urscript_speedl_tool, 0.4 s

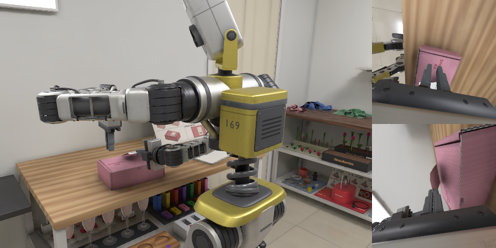R -181 382 1074, -68 17 71, 12 98 -13, 0. L -287 349 1038, -1 100 0, -57 -1 82, 13. Base. Camera 505, 0 24 97, 100 -1 0

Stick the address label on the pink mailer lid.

speedl(in_tool([0.000, 0.056, 0.000, 0.00, 0.00, 0.00]), a=5) # right
rq_move(255) # right
speedl(in_tool([-0.182, 0.086, 0.057, -0.04, -0.01, 0.00]), a=5) # left
rq_move(225) # left
set_base([0.000, 0.000, 0.000])
